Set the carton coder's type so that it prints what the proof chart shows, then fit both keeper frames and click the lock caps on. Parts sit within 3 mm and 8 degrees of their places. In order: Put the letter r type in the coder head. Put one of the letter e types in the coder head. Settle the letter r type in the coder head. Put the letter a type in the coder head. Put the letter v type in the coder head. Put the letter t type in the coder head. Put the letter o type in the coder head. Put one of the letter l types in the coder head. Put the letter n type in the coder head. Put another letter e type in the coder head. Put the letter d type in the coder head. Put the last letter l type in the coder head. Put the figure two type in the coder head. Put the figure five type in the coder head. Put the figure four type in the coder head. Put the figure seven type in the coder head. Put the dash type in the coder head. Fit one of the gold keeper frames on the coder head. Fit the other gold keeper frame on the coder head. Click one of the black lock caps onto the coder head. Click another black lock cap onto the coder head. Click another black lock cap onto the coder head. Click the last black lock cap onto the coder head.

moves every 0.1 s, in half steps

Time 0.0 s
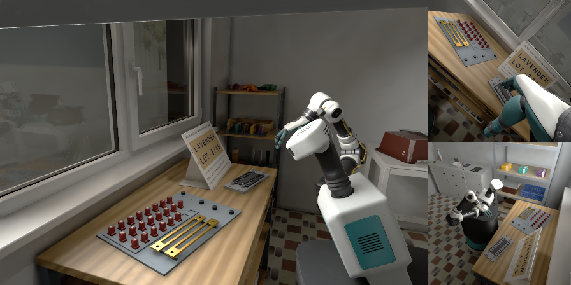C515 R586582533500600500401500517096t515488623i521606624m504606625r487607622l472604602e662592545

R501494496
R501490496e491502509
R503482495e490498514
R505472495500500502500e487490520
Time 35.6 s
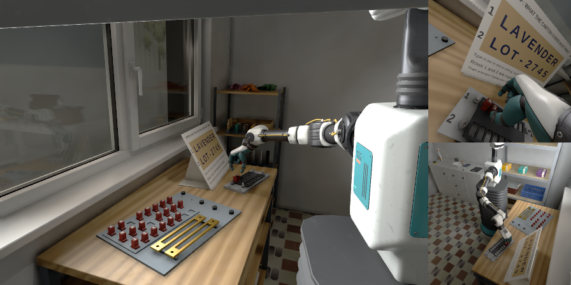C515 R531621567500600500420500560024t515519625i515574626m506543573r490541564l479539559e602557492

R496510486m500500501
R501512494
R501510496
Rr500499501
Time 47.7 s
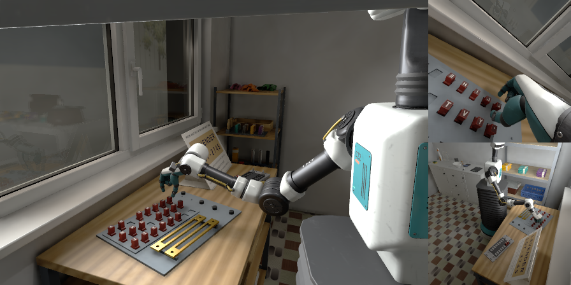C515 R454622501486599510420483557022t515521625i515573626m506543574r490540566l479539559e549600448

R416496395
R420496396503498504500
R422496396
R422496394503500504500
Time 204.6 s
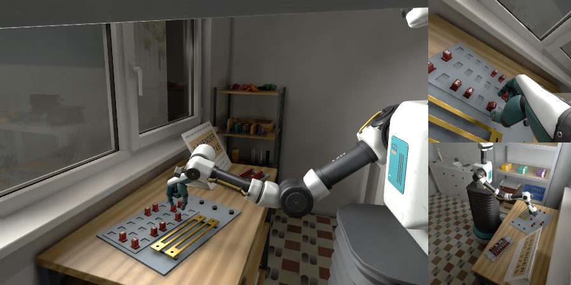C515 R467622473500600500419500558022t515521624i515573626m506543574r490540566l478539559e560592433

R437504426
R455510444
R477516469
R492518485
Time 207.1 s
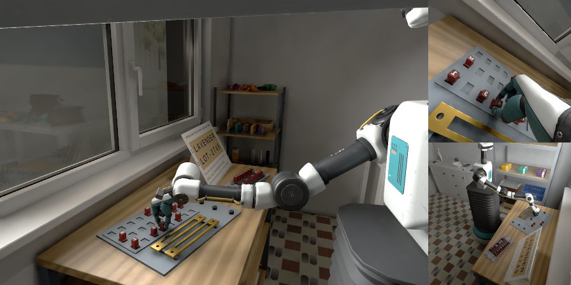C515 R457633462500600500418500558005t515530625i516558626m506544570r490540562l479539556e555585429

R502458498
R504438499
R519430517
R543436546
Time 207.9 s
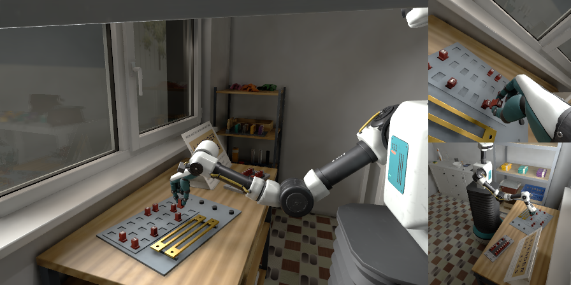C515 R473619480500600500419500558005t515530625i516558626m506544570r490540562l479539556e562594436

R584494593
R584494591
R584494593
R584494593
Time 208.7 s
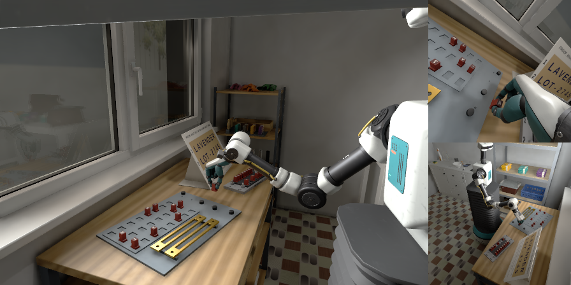C515 R504618516500600500419500559005t515530625i516558626m506544570r490540562l479539556e588603467

R584492593
R584492593
R584494593500502500500
R584494593
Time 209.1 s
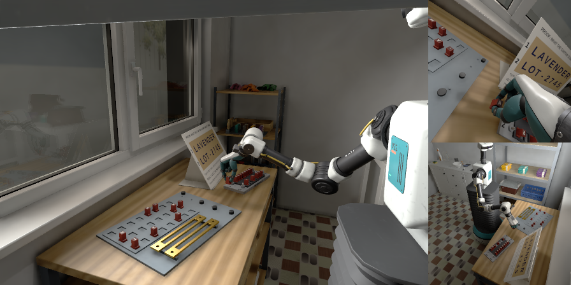C515 R520618533500600500419500559005t515530625i516558626m506544570r490540562l479539556e606597484

R584494593
R585492595
R584492593
R582494591
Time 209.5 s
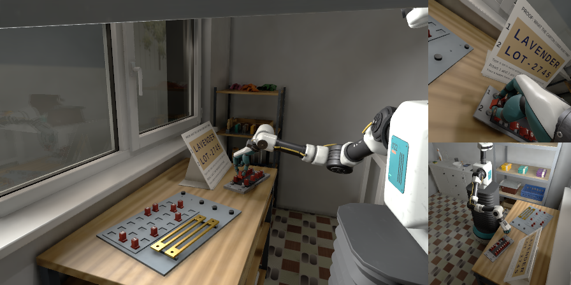C515 R535617551500600500419500559005t515530625i516558626m506544570r490540562l479539556e624584498

R572498578
R557504560502502500500
R538510537
R518518516
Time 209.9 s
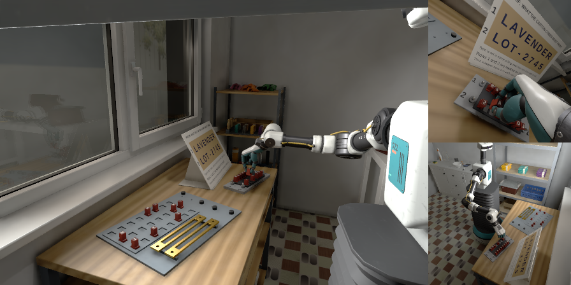C515 R545619562500600500420500560005t515530625i516558626m506544570r490540562l479539556e634572504

R507518503
R502514498
R500506498
hold
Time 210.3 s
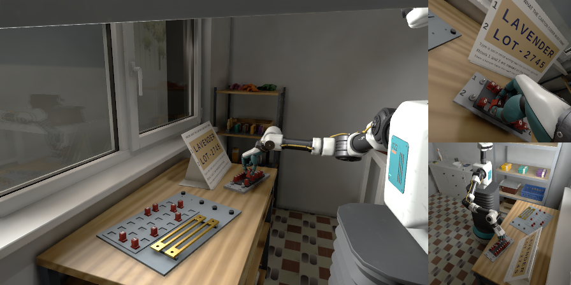C515 R545622562500600500420500560005t515530625i516558626m506544570r490540562l479539556e633574503

hold
hold
R502512498
R500530498
R499538496
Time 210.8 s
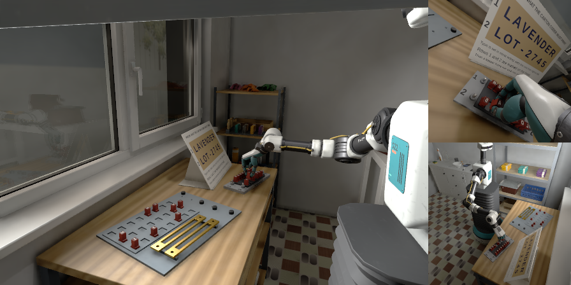C515 R545625562500600500420500560005t515530625i516558626m506544570r490540562l479539556e632576502

R499530496
R502520498
R502514498
R502510498
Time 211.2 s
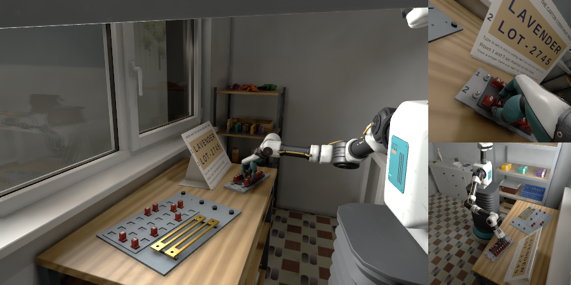C515 R545630562500600500420500560005t515530625i516558626m506544570r490540562l479539556e630580500

R502506498
R502502498
R500500498
hold
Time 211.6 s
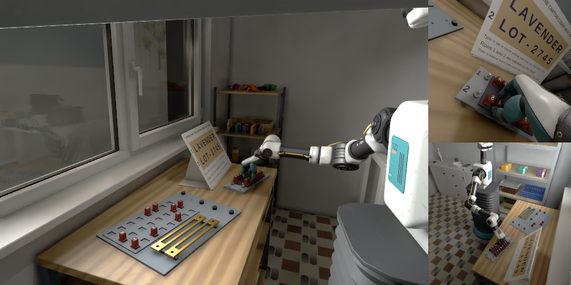C515 R545632562500600500420500560005t515530625i516558626m506544570r490540562l479539556e630581499

hold
R502498498
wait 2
Rt500502499i500498499
R502496498t499500500i500499500
Rt500498500i500502500
R502492498t500496500i499505500
R502480498t500490500i499514499m500500501r500500501l500500501
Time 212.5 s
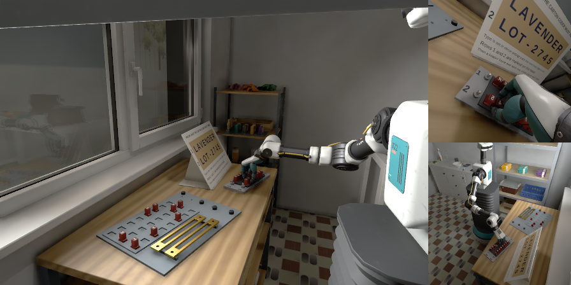C515 R545632562500600500420500560009t515528625i515561626m506544570r490540562l479539556e630581499

R499466496t500490500i499515500m500500502r500500502l500500502
R490452485t500495500i500510500
R477446469m500500502r500500502l500500502
R453454444m500500502r500500502
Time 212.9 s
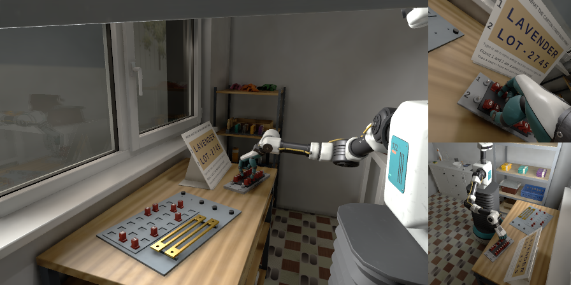C515 R542624559500600500420500560023t515521625i515573626m506543572r490540564l479539558e631578501

R434472423500498500500m500500502
R420490409m500500502l500500501
R417496405
R417496403
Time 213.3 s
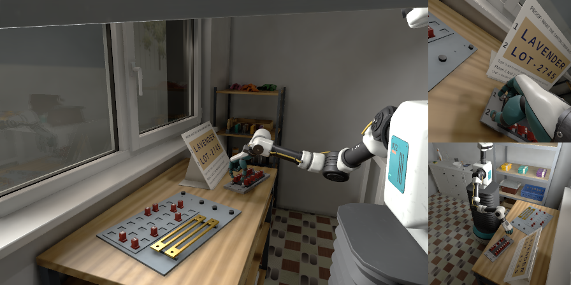C515 R528622543500600500420500559022t515521625i515573626m506543574r490540566l478539559e619590494

R417496403500498500500
R417496403
R417498403
R417498403
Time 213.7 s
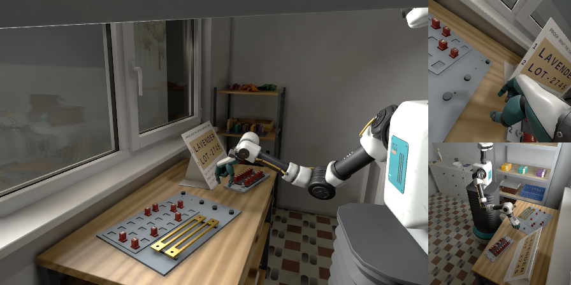C515 R512622526500600500419500559022t515521625i515573626m506543574r490540566l478539560e601600479

R417496405
R417496405500498500500
R417496405
R417496405
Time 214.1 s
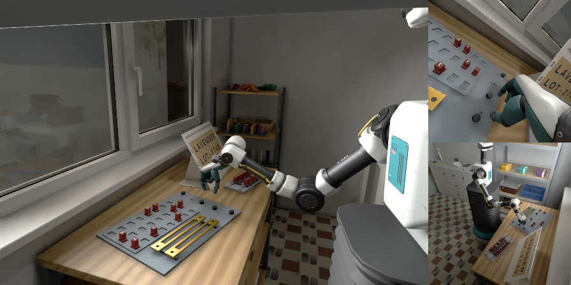C515 R496622508500600500419500558022t515521625i515573626m506543574r490540566l478539560e584603463

R417496405
R419496405
R419498405
R422498408500498500500
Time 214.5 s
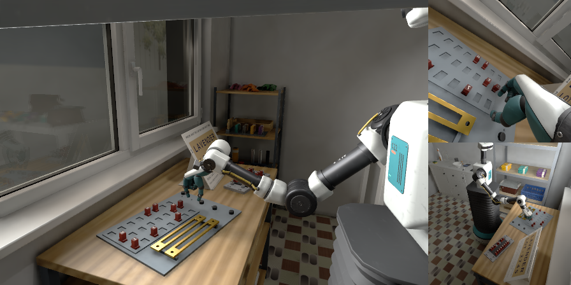C515 R480622491500600500419500558022t515521625i515573626m506543574r490540566l478539560e570600447

R425500412
R439504428
R456510448
R478516473
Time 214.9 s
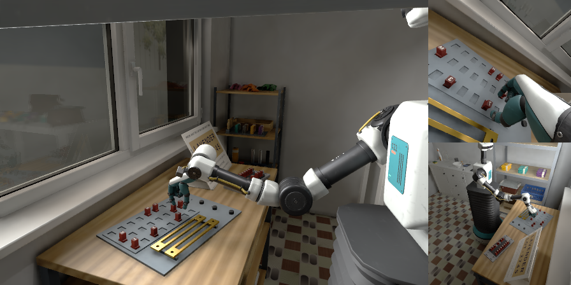C515 R469623479501600500418501557022t515521625i515573626m506543574r490540566l478539560e562594438

R492518487
R502516498
R502512498
hold
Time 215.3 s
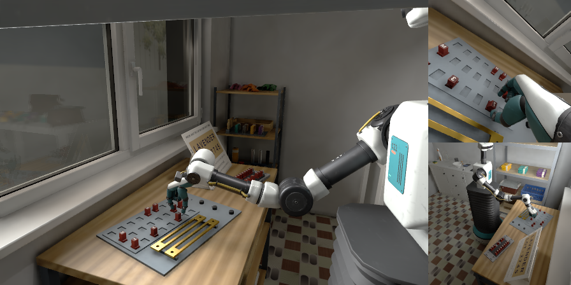C515 R469627478500600500418500558022t515521625i515573626m506543574r490540566l478539560e562594437

hold
hold
R502514498t500506500i500494500
R502530498
R504536499i500494500
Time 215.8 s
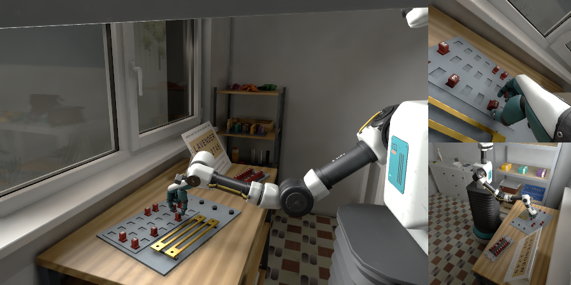C515 R469630478500600500418500557016t515525625i515569626m506543574r490540566l478539560e562594437

R502526500t500505500i500494500
Rt500505500i500494500
R502504498t500505500i500494500
Rt500505500i501493500
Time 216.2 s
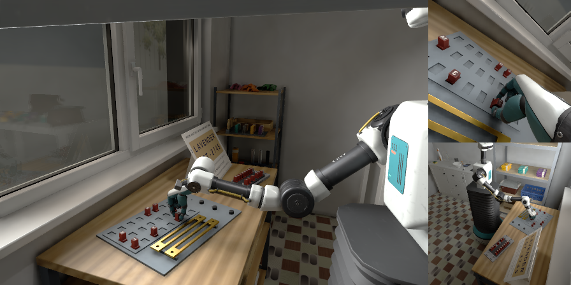C515 R469634478500600500418500558007t515530625i515563626m506543574r490540566l478539560e563595437

Rt500505500i501493500
Rt500503500i500497500
R502496498t500504498i500495498m500500499r500500499l500500499
Rm500500497r500500498l501500498
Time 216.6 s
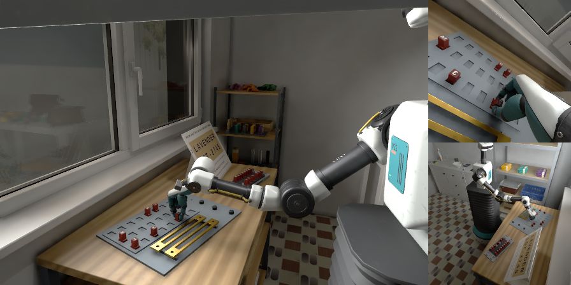C515 R469634478500600500418500558005t515532625i516560626m506543574r490540566l478539559e563595437

Rr500500497l501500497
Rt500504499m500500497
R502488498
R502476498
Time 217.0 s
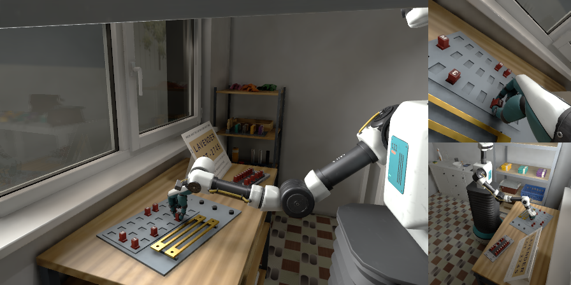C515 R469634478500600500418500558005t515531624i516559626m506544571r490540563l479539557e563595437

R502456500
R507432503i501497499m500500499r500501499l500501499
R524426523
R550438553
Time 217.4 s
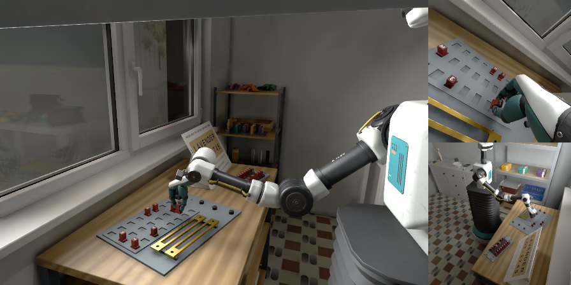C515 R470623479500600500418500558005t515532624i516559626m506544570r490541562l479540556e562594437

R577462582
R589480594500500500500
R591488598
R589492596500502500500
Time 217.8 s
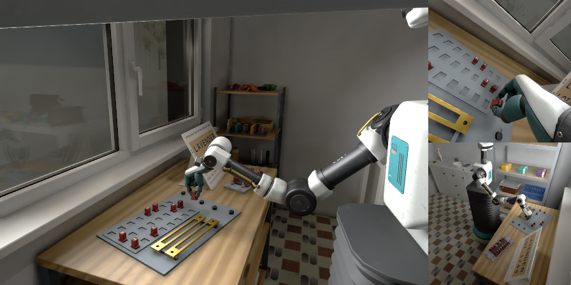C515 R485619496500600500418500558005t515532624i516559626m506544570r490541562l479540556e572600450

R589492596
R589492598
R591492598
R591492598
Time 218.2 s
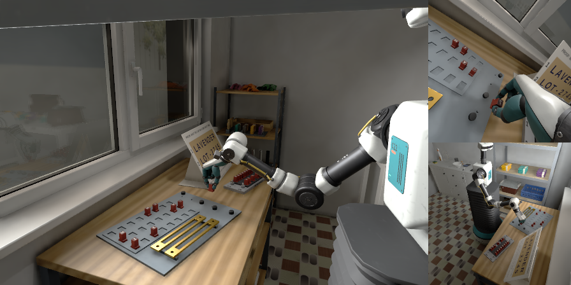C515 R499618512500600500419500558005t515532624i516559626m506544570r490541562l479540556e587602467

R591494598
R589492596500502500500t502504499i500496499
R589492596
R589492596
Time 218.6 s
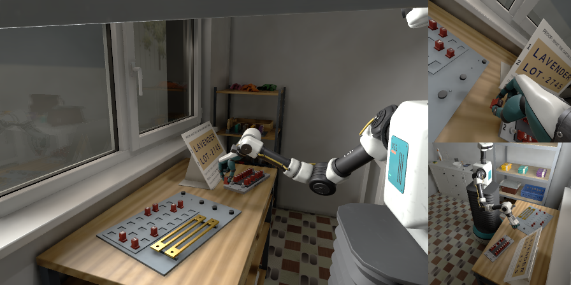C515 R518618533500600500419500559005t516532624i516559626m506544570r490541562l479540556e606597485

R591492598
R591492596500502500500
R591492598
R589494596
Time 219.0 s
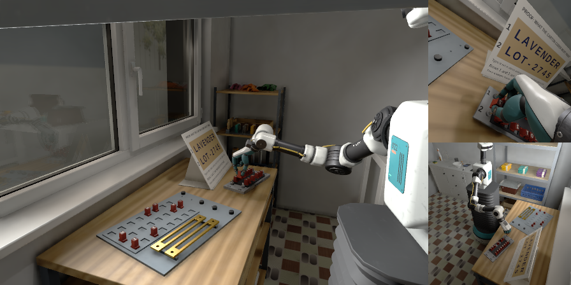C515 R535617551500600500419501559005t516532624i516559626m506544570r490541562l479540556e625582499

R579496587
R565502569
R545510544t499504499
R523518521
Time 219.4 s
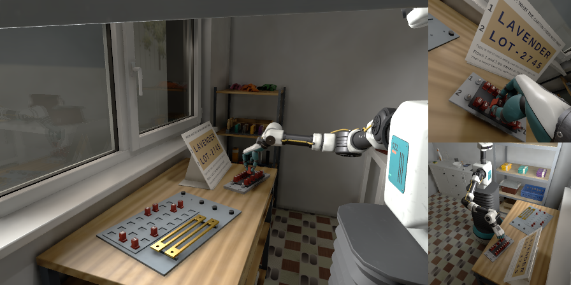C515 R547618565500600499420500559005t516532624i516559626m506544570r490541562l479540556e634569505

R509518505
R502514498
R502506498
hold
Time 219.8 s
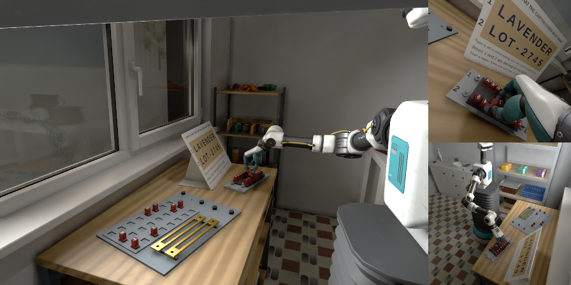C515 R548622566500600500420501559005t515532624i516560626m506544570r490541562l479540556e634571504

hold
hold
R501514496502500502500
R501532496
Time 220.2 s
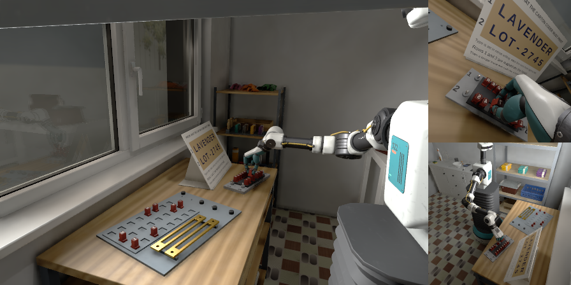C515 R548624566500600500420500559005t515532624i516560626m506544570r490541562l479540556e634572504

R503540495502500502500
R501530496
R502520498
R501514496
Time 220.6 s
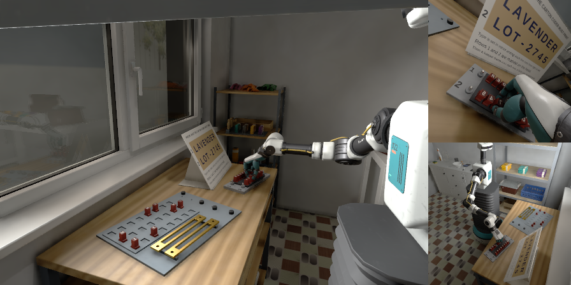C515 R548630566499600501419499559005t515532624i516560626m506544570r490541562l479540556e633577502

R502508498
R502506498
R500504498
hold
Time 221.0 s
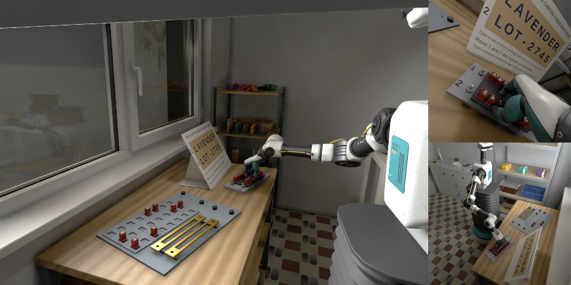C515 R548632566499600501419499559004t515532624i516559626m506544570r490541562l479540556e632578501

hold
R502498498
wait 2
Rt500502500i500498500
R502496498t500499500i500499500
R502494498t500498500i500502500
R502492498t500496500i500504500
R502480498t500490500i499513499m500500501r500500501l500500501
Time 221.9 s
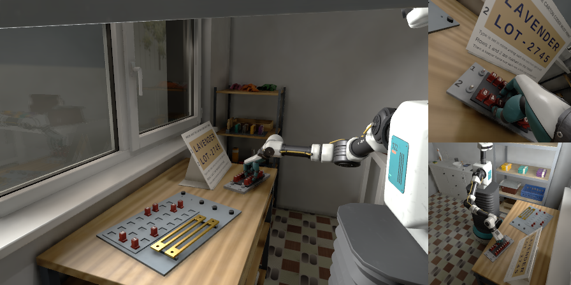C515 R548632566499600501420499559007t515530624i516561626m506544570r490541562l479540556e632578501

R499468494t500490500i499513499m500500502r500500502l500500502
R490450485t500494500i499509500l500499503
R474446473t500498500i500503500m500500502r500500502
R447456453m500500502r499500502
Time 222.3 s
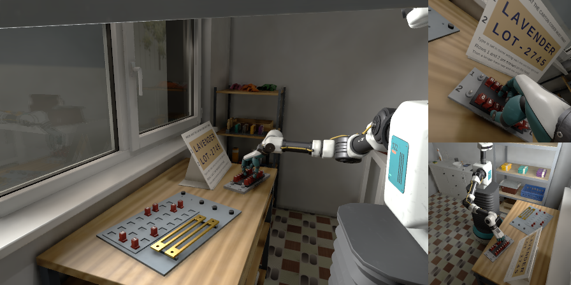C515 R546625564499600501419499559022t515521624i515573626m506544571r491541564l479539558e633575503

R422474435m500500502l500500501
R404488421m500500502r500499501
R401494419r500499501
R401496419500498500500
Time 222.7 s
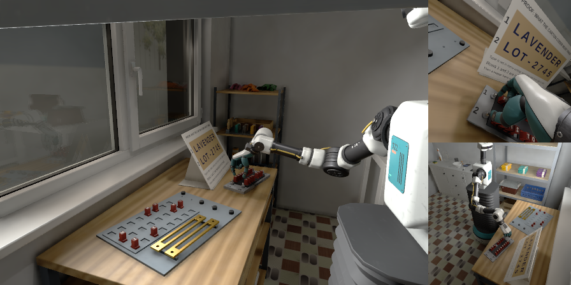C515 R533622554499600501420499559022t515521624i515573625m506543574r490540565l478539559e618588495

R403498419
R401496419
R403496419
R403496419500498500500
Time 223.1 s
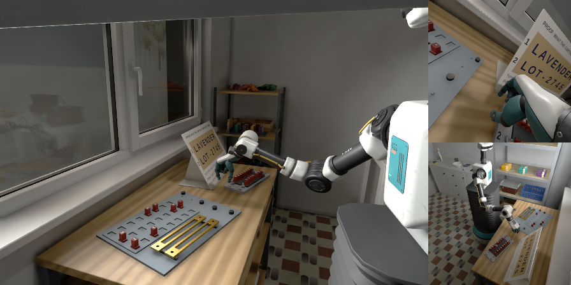C515 R512622537499600501419499559022t515521624i515573625m506543574r490540566l478539559e597596482

R404496421
R403496419
R403496419
R403496419
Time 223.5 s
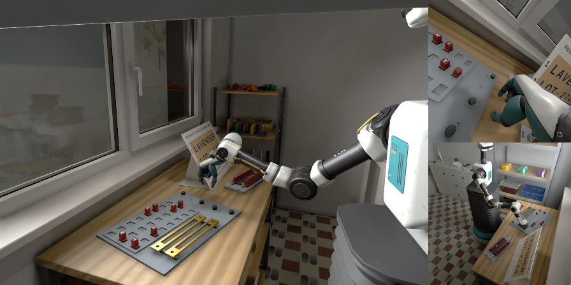C515 R493622523499600500419499558022t515521624i515573625m506543574r490540566l478539559e579596469

R404496421500498500500
R406498423
R412500426
R429504440
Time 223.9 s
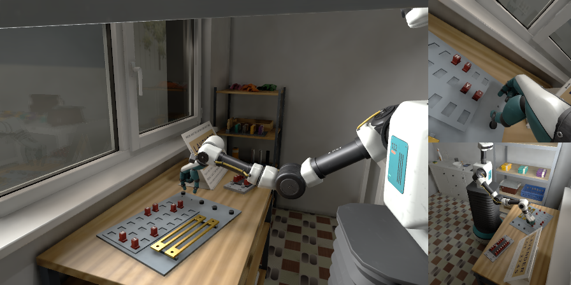C515 R475622509500600500418500557022t515521624i515573625m506543574r490540566l478539559e564589457

R449510455
R472516476
R490518489
R500514498
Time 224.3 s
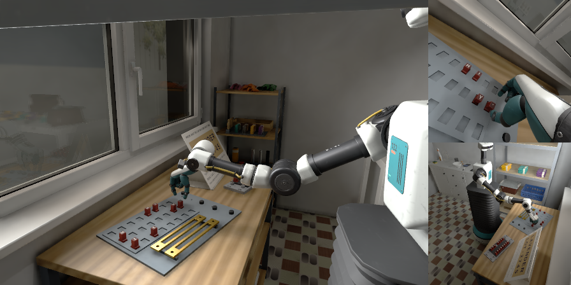C515 R468625503500600500418500557022t515521624i515573625m506543574r490540566l478539559e559585453

R504510497
hold
hold
hold
hold
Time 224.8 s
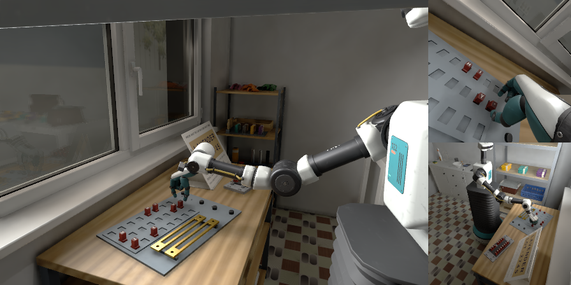C515 R468627503499600500418499557022t515521624i515573625m506543574r490540566l478539559e559585453

R502514498t500505500i500495500
R502532498
R502538498t500505500i500495500
R502524498t500504500i500495500
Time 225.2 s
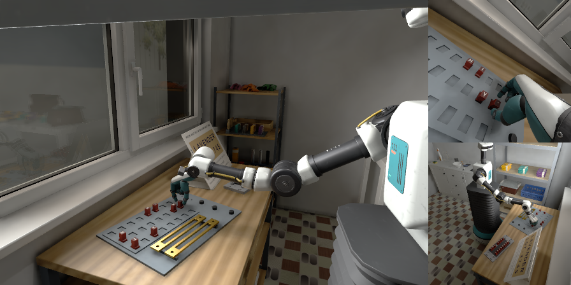C515 R468632503500600500418500558015t515526624i515569625m507543574r490540566l478539559e559585453

R502510498t500504500i500495500
Rt500504500i500495500
Rt500504500i500495500
Rt500504500i500495500
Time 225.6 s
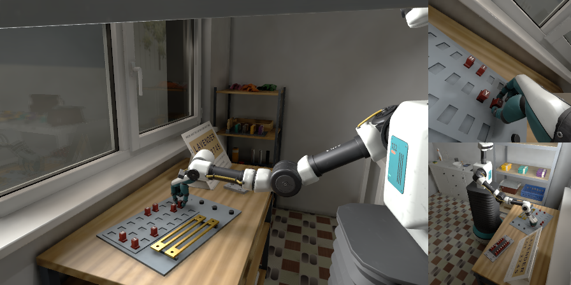C515 R468634503499600500418499557008t515530624i515563626m507543574r490540566l478539559e560586452

Rt500504500i501495500
Rt500505500i501494500
Rt500503499i501496499
Rm500500498r500501498l501500498
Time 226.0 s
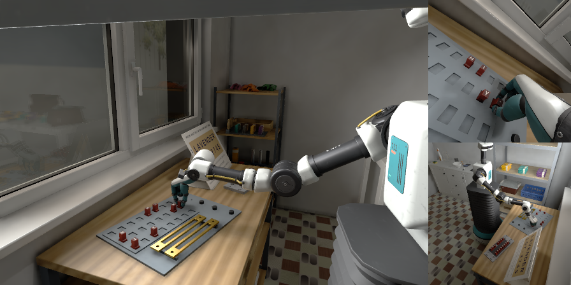C515 R468634503499600500418499557004t515532625i516560626m507543574r490540566l478539559e560586452

Rt500503498m500500497r500500497
R502490498l500500497
R502478498m500500497r500501498
R504456499
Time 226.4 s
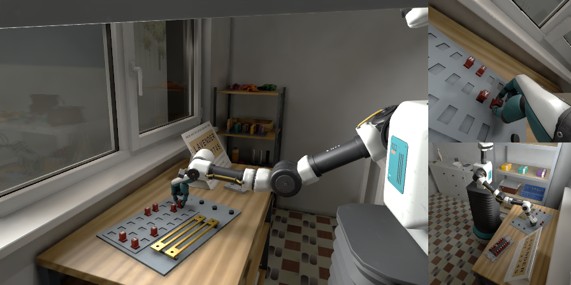C515 R468633503499600500418499557005t515532624i516560626m507544571r490540563l478539557e560586452

R506434501
R525428517
R552436541
R582458565500502498500
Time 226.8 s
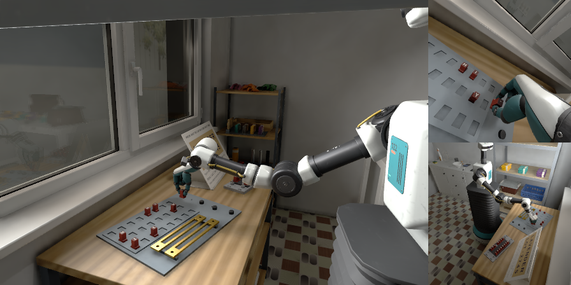C515 R472621506499600500418499558005t515532624i516560626m507544570r490541562l478539556e562587455

R596476577
R601488580
R601492580
R601494580
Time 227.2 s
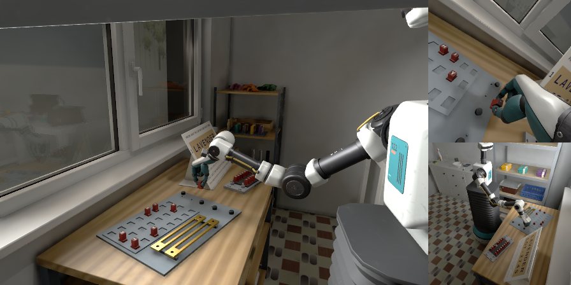C515 R488619519500600500419500558005t515532624i516560626m507544570r490541562l478539556e575594467

R598494579
R599494581t502503500i500497499r500500499
R598492579500502500500
R601492580
